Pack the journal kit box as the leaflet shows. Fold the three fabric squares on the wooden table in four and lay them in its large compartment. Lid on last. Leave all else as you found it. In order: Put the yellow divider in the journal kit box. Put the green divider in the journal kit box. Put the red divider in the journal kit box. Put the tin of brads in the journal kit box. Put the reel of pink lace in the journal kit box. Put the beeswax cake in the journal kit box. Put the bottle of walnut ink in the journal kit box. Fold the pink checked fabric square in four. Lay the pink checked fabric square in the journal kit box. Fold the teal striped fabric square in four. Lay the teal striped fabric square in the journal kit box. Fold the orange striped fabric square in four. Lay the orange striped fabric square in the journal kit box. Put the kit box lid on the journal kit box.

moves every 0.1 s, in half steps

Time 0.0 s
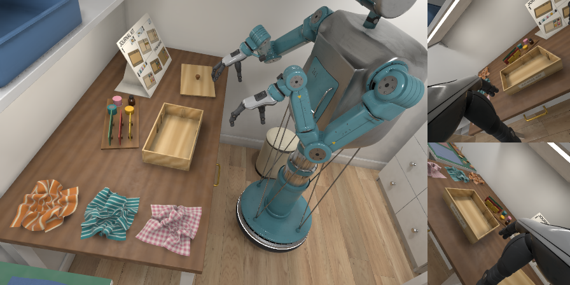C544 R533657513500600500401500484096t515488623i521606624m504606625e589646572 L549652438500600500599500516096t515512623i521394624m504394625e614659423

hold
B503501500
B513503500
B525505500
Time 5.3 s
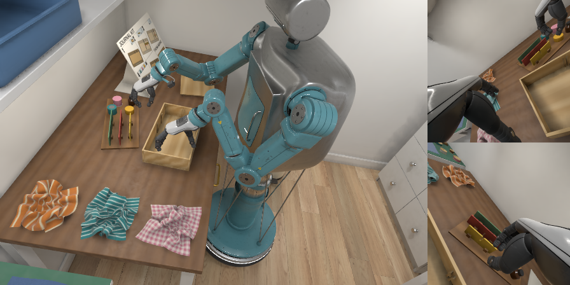C544 R446680480500600500402500481021t515529624i521564625m504566625e517663532 L488669415501600500599499516096t515512623i521394624m504394625e553675401

R464512486501498501500
R467514486m500501500
R471518487t500499500
R471522490
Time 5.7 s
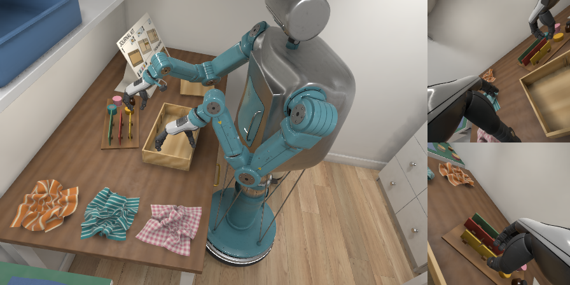C544 R440683477500600501402500480026t515526624i521567625m504567625e513662528 L488669415501600500599499516096t515512623i521394624m504394625e553675401

R475526491
R478530491
R481530494
R484526494
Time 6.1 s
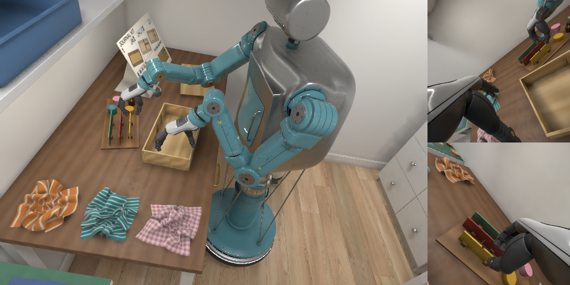C544 R435689476500600501402500481026t515526624i521567625m504567625e512662525 L488669415501600500599499516096t515512623i521394624m504394625e553675401

R488522495
R491516498
R494510500
R497504500
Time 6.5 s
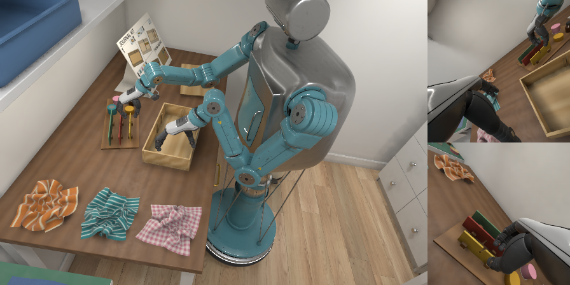C544 R433692475500600501402500480026t515526624i521567625m504567625e512662524 L488669415501600500599499516096t515512623i521394624m504394625e553675401

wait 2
Rt500504500i500496500m500496500
R500502500t501508498i500495499m500498499
R500504500t500501500i500499500m500499500
R500508500t500504499i500497499m500499500
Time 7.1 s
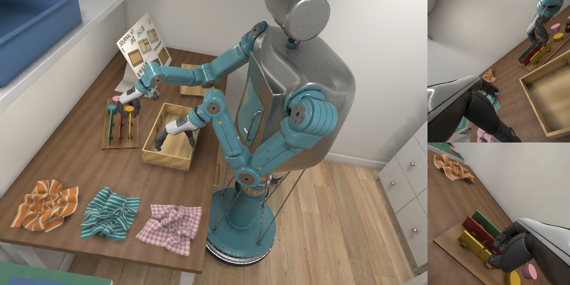C544 R433693475500600501402500481018t516532623i521563625m504565625e512662524 L488669415501600500599499516096t515512623i521394624m504394625e553675401

R500510500t501515496i500490497m500495499
R500510500t500499500i500501500m500500501
R500510500t501507498i500496499m500497499
R501512499499498499500t499494502i500504502m500501501
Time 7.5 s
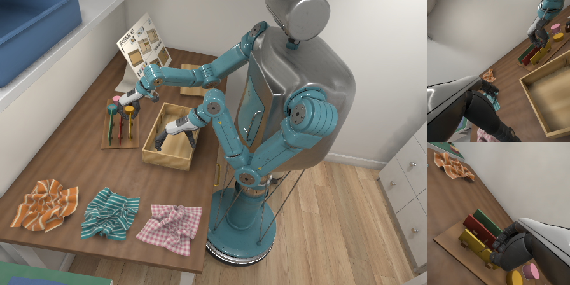C544 R433695475500600501402500481011t516536622i521561624m504563625e513663524 L488669415501600500599499516096t515512623i521394624m504394625e553675401

R501512499t500505499i500497499m500497499
R500512500t499493502i500503501m500501500
R500512500m500501501
R500512500
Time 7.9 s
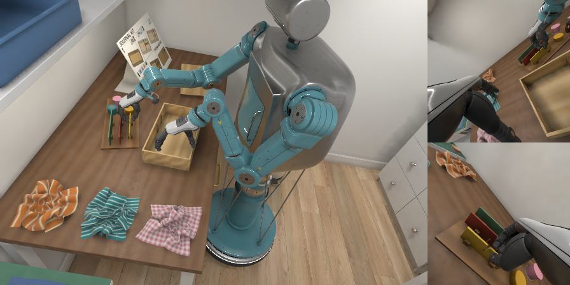C544 R433697475501600500402501480013t515533624i521561625m504562625e513663524 L488669415501600500599499516096t515512623i521394624m504394625e553675401

R500512500
R500510500
R500508500
R500506500
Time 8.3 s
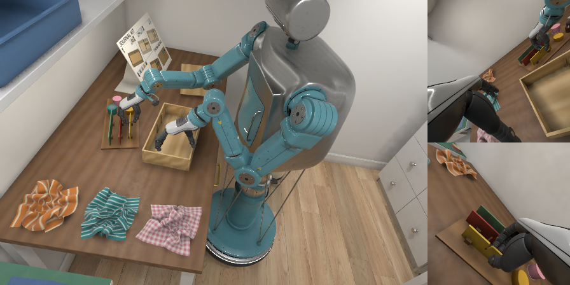C544 R433699475501600500402500480017t515531624i521562625m504563626e514664524 L488669415501600500599499516096t515512623i521394624m504394625e553675401

hold
R500502500499500501500
hold
R500500500
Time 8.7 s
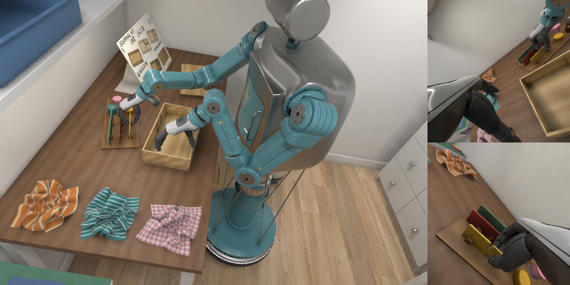C544 R433700475500600499402500480017t515531624i521562625m504563626e514664524 L488669415501600500599499516096t515512623i521394624m504394625e553675401

hold
Rt500504500i500497500m500494499
hold
Rt500504500i500496500m500494499
Rt500504500i500496500m500495500
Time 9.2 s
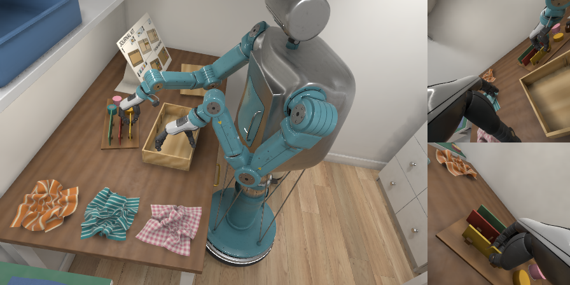C544 R433700475500600499402500480008t515535624i521559625m504557625e514664524 L488669415501600500599499516096t515512623i521394624m504394625e553675401

Rt500504500i500496500
Rt500504500i500496500m500496500
Rt500504500i500496500m500496500
Rt500499500i500496500m500501500
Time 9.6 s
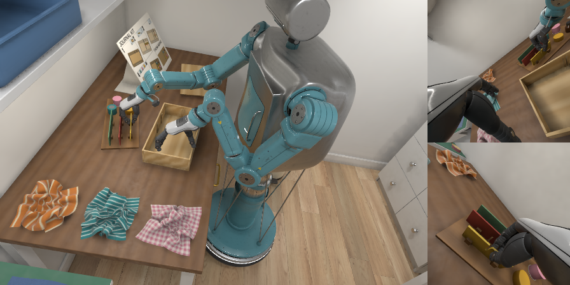C544 R433700475500600499402500480002t515537625i521554625m504554626e514664524 L488669415501600500599499516096t515512623i521394624m504394625e553675401

Rt500502499m500499499
Rt501509497i499496498m500496498
Rt502516494i499492496m500494497
Rt502519493i499490495m500493497
